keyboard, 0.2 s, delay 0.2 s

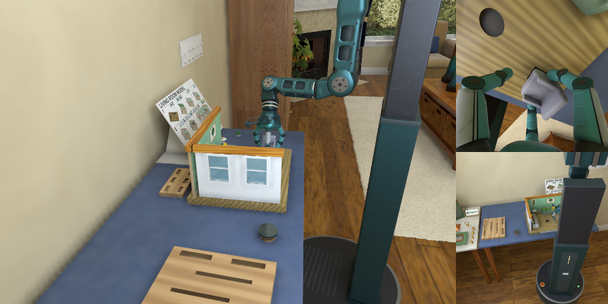R 137 553 1143, -1 100 5, 17 -5 98, 65, tips 0 -46 153, 34 19 153, -33 19 153. Base. Camera 631, -2 44 90, 100 5 0

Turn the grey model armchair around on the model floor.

> f6 x15
